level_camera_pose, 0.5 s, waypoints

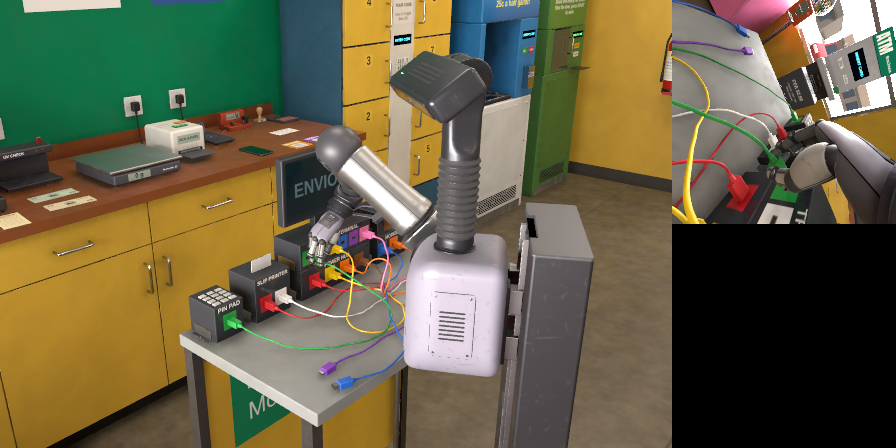R -43 649 1442, -21 97 14, -60 -2 -80, 10, tips 11 25 104, 20 46 105, 5 51 105, -8 37 47. Base. Camera 1617, 0 36 93, 100 1 0
R489662611479597514440498420010t500500500i500500500m500500500r500500500 B500500500

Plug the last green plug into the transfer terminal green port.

R489662611482598511437497422000t500513496i498494498m500493497
